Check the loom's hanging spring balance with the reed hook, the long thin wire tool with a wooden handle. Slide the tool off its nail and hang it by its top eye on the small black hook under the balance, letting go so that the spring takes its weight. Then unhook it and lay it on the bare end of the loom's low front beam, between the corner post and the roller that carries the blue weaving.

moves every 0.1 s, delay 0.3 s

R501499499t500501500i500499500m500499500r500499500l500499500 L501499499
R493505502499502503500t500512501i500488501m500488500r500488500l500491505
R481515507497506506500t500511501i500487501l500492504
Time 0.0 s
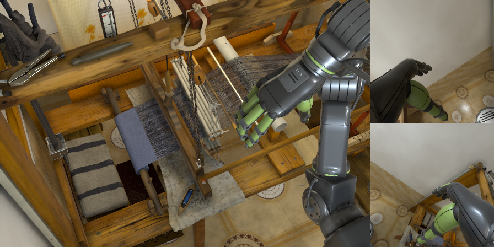C556 R540655352501600500409501459096t515488623i521606624m504606625r487607622l472604602e582670395 L551655278501600499591500541096t515512623i521394624m504394625r487393622l472396602e611661251

R472523512496508509500t500514501i500487501m500488500r500489500 L500500499
R466528515495510512500t500513500i500488500m500488500r500488500l501490504
R464530514494510513500t500513500i500489500m500488500r500488500l500487502
R464532512494510514500t500512500i500490500m500488500r500488500l500487501
R464532510494510514500t500511500i500490500m500488500r500488500l500490500
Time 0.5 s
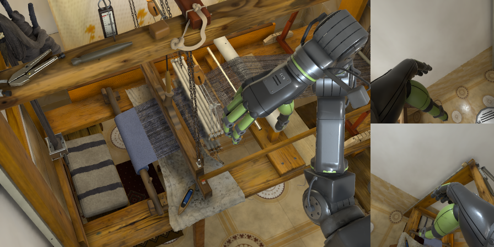C556 R529665357488599495405487470071t515504625i521589626m504591625r488592622l473592608e581679406 L551655279501600499591500541096t515512623i521394624m504394625r487393622l472396602e611661252

R464532509493510514500t500506500i500497500m500499500r500494500l500498499
R465530509493510515500t501520496i500489498m500495499r500495500l500497500
R466527510493509515500t500501500i500497500m500498500
R468523510492509515500t501515497i500489498m500492499
R469518510492509515500t499492502i500503501m500498501
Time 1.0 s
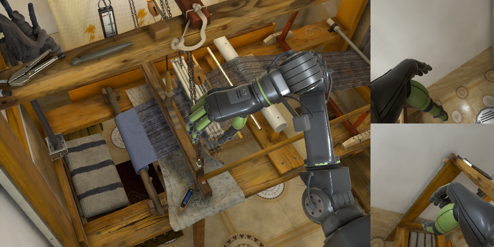C556 R506684364458590487410457493034t515526623i521573625m504577625r488576622l473578609e574699421 L551655278501600499591500541096t515512623i521394624m504394625r487393622l472396602e611661251

R471513510492509515500t500494501m500499500
R472509509492509515500
R475505508492509515500
R477503507492508515500
R479503506491508515500
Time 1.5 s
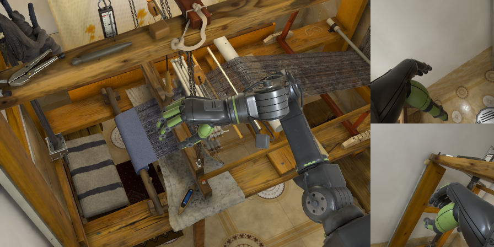C556 R489691368435574482424436514038t515521624i521574626m504574625r488575622l473576609e560723426 L551655279501600499591500541096t515512623i521394624m504394625r487393622l472396602e611661251

R481502505491509514500e475538487
R483500504492509514500e485528490
R486499502492509515500e489524491
R488499501491508515500
R490498501491508515500
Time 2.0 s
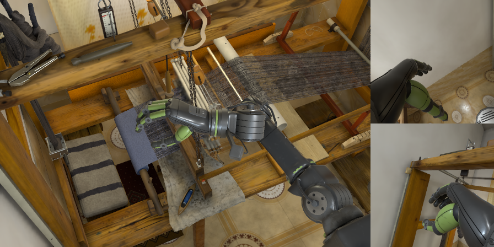C556 R477692372415550483448423536039t515520624i521574626m504574625r488575622l473576609e546743420 L550655278501600499591499541096t515512623i521394624m504394625r487393622l472396602e611661251

R492498500491509514500
R495498499490509514500
R498497500490509515500
R501497500491510514500
R504498501491510513500
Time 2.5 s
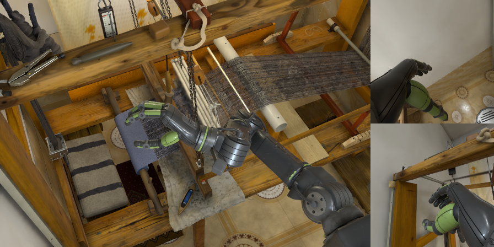C556 R471690373402520492479422559039t515520624i521574626m504574625r488575622l473576609e541753415 L551655278501600499591500541096t515512623i521394624m504394625r487393622l472396602e611661251

R507498502490510514500
R509499503490511513500
R511500505491511513500
R513500506491511513500e492510486
R515501507490511512500e492508487
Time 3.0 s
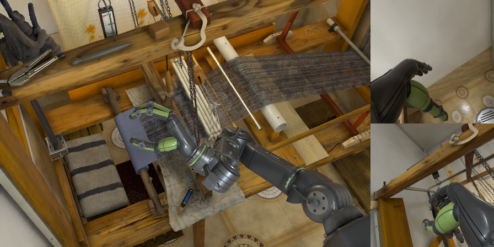C556 R473689375400497508508431572039t515520624i521574626m504574625r488575622l473576609e533761406 L550655278501600499591500541096t515512623i521394624m504394625r487393622l472396602e611661251

R518501508490512512500e492507486
R519502508490512511500e491510482
R519502509490512511500e491517477
R519503509490512511500e490522469
R520504510490513511500e491523466
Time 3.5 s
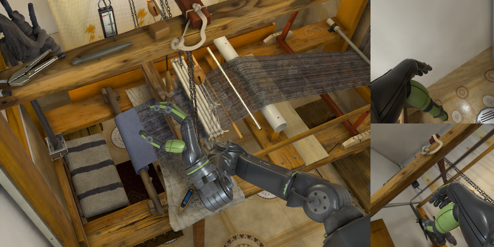C556 R482690381408478534540453579039t515520624i521574626m504574625r488575622l473576609e528767397 L550655278501600499591500541096t515512623i521394624m504394625r487393622l472396602e611661251

R521504510490513511500e493521465
R522504509490513510500e494517466
R523505509490513510500e495512471
R523506508491513510500e496509473
R523506507491513510500e496508473
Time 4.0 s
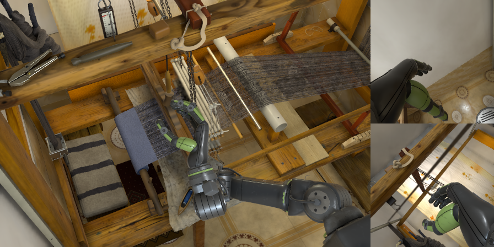C556 R492692387423471556563476574039t515520624i521574626m504574625r488575622l473576609e524778379 L550655278501600499591499541096t515512623i521394624m504394625r487393622l472396602e611661251

R520504506492511508500e496505474
R515503504494509506500e497502482
R510501502497506504500e499500492
R505500501
hold
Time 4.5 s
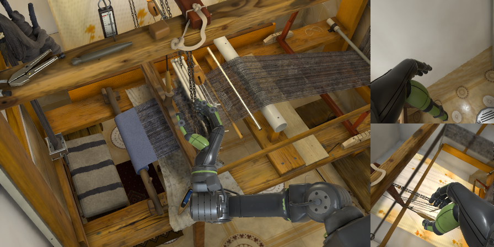C556 R504696392443471577580499560039t515520624i521574626m504574625r488575622l473576609e522781366 L550655278501600499591499541096t515512623i521394624m504394625r487393622l472396602e611661251

hold
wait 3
R503497498
R504497498
hold
hold
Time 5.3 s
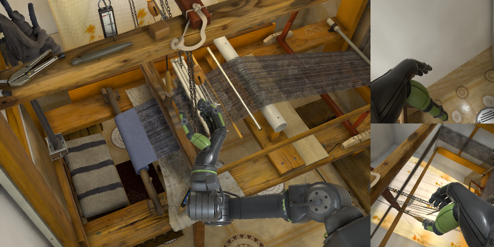C556 R504696392444471577581499559039t515520624i521574626m504574625r488575622l473576609e522781365 L550655278501600499591499541096t515512623i521394624m504394625r487393622l472396602e611661251

Rr500496500l500496500
Rr498491502l500493500
Rr500483495l500494500
Rr501483494
Rr502483493
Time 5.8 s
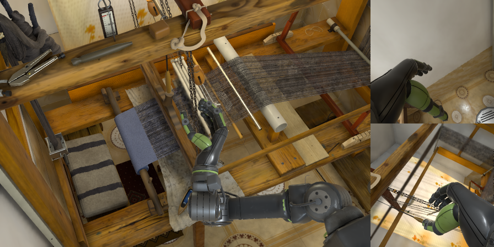C556 R505696392444471577581499559039t515520624i521574626m504574625r486569623l472571609e522781365 L550655278501600499591499541096t515512623i521394624m504394625r487393622l472396602e611661251

Rr502485491
Rr502485491
Rr502486490
Rr502488489
Rr501492491
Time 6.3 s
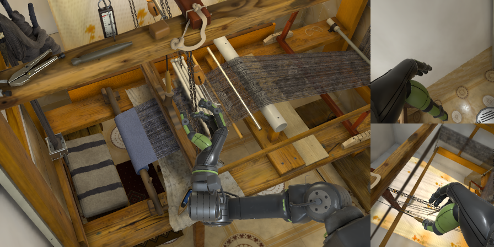C556 R504696392444471577581499559039t515520624i521574626m504574625r489542609l472570609e522781365 L550655278501600499591499541096t515512623i521394624m504394625r487393622l472396602e611661251

Rr500496493
Rr500498494
R500499501r500500498
R494499510502500502500r500500498
R487499520504501503500r500500498
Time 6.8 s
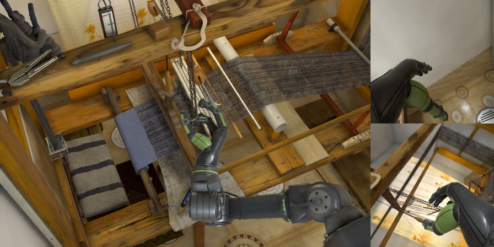C556 R504696392444471577581499559039t515520624i521574626m504574625r491532596l472570609e522781365 L550655278501600499591499541096t515512623i521394624m504394625r487393622l472396602e611661251

R482499527505502504500
R481499529505502504500r500500498
R482499526504501503500r500500498
R486499521503501502500e504497516
R490498516r500500498e503497513
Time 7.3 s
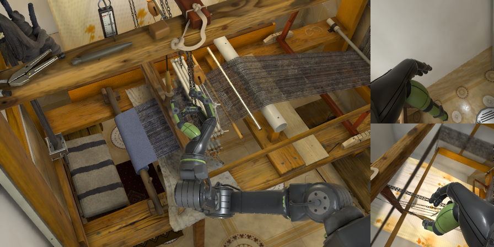C556 R495696404448462576583500556039t515520624i521574626m504574625r491532594l472570609e525782374 L550655279501600499591499541096t515512623i521394624m504394625r487393622l472396602e611661251

R492498513r500500498
R494498511r500500498
R495499509
R497499507r500500499
R498499505
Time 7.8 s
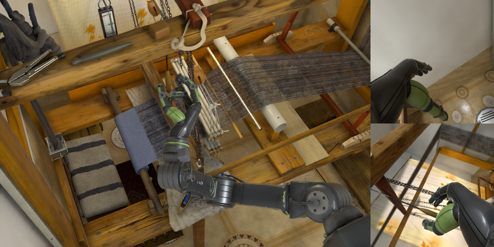C556 R489695413449459576583500556039t515520624i521574626m504574625r491532590l472570609e526780380 L550655278501600499591499541096t515512623i521394624m504394625r487393622l472396602e612661251

R499498504
R500498502
R501498501
hold
hold
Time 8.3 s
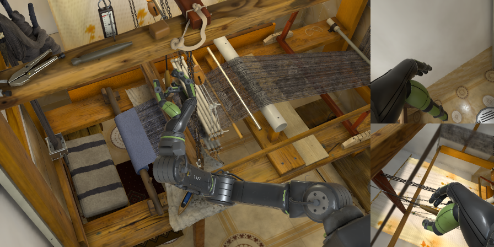C556 R487695415449460576583500556039t515520624i521574626m504574625r491532590l472570609e526780381 L550655278501600499591499541096t515512623i521394624m504394625r487393622l472396602e611661251

hold
Rt500505501i501497501m499497501
Ri502497501
Rt500505501
Rt500507500i500497500m500497500
Rt501508499i500497500m500497500
R502499499t501509499i500497500m500496500
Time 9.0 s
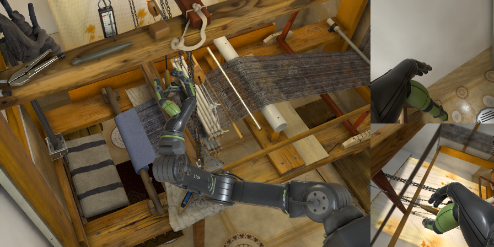C556 R487695415449460576583500556033t515523625i522572627m503571626r491532590l472570609e526780381 L550655278501600499591499541096t515512623i521394624m504394625r487393622l472396602e611661251

Rt501507499i500496500m500496500
Ri499496500m500496500
Ri499496499m501496499
Ri499495499m501495499
Ri500495499m500495499
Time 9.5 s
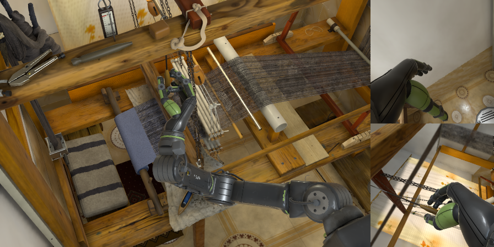C556 R487695415449460576583500556016t517535624i522566627m503565626r491532590l472570609e526780381 L550655278501600499591499541096t515512623i521394624m504394625r487393622l472396602e611661251

Rm500496499
Ri500496499m500496499
Rm500495498
Rt499502500
Rt499503500i500498500m501495498
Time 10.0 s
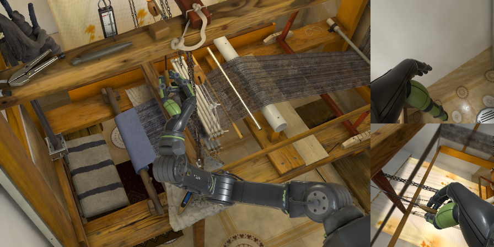C556 R487695415449460576583500556011t517534624i522561626m504560625r491532590l472570609e526780381 L550655278501600499591499541096t515512623i521394624m504394625r487393622l472396602e611661251

Rt499505499
Rt499507499
R502498499t499508498i500498500
R501497499t499509498
R500496499
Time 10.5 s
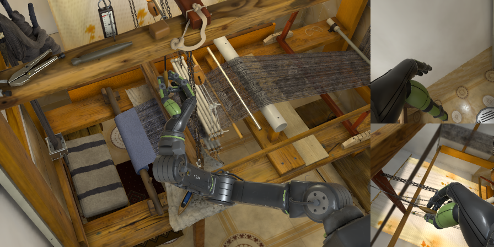C556 R487695415449460576583500556010t516533625i522559626m504557624r491532589l472570609e526780381 L550655278501600499591499541096t515512623i521394624m504394625r487393622l472396602e611661251

R500496498
R501496498
R501496499
R501497499
hold
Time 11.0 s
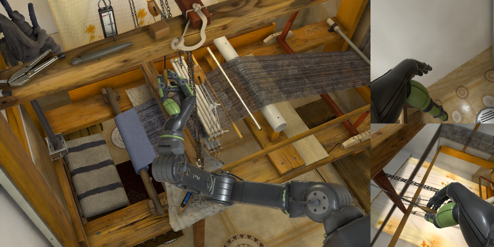C556 R487695415449460576583500556009t516535625i522560626m505557624r491532589l472570609e525779380 L550655278501600499591499541096t515512623i521394624m504394625r487393622l472396602e611661251

hold
R499498502499500500500
R497497504498500501500
R494496505497499502500
R491497505495498502500
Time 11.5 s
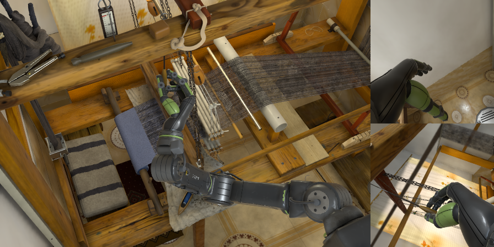C556 R486694415449460576583500556009t516535625i522560626m505557624r491532589l472570609e525778380 L550655278501600499591499541096t515512623i521394624m504394625r487393622l472396602e611661251

R488498505495496503500
R486499504496493504500
R485501502498489504500
R485503499500486504500
R487503497502484504500
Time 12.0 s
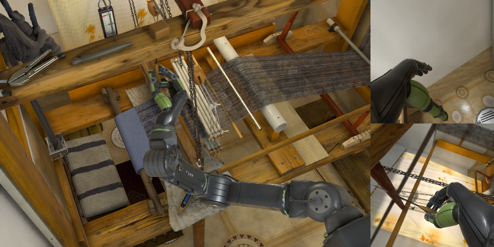C556 R479693418446463576579508561009t516535625i522560626m505557624r491532589l472570609e521774377 L550655278501600499591499541096t515512623i521394624m504394625r487393622l472396602e612661251

R489502496502483504500e509511507
R490502495502482504500
R490502495502483504500
R490502495502483504500
R490502495502483504500
